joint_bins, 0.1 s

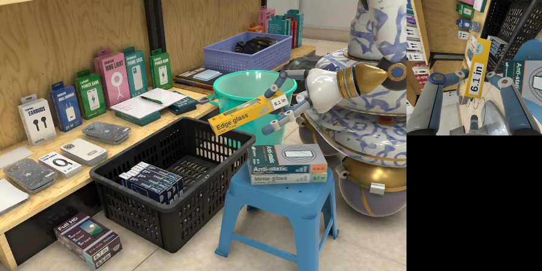R joints -45 48 24 120 -86 86 7, 414 223 391, 78 -50 -37, -11 47 -87, 82, tips 0 -18 145, 9 16 148, -96 55 128. Torso joints 15. Camera 635 946 709, -8 -88 -47, -99 12 -6

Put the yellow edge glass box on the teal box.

117 139 128 116 141 140 140 119 128 128 128 128 128 128 128 128 128 128
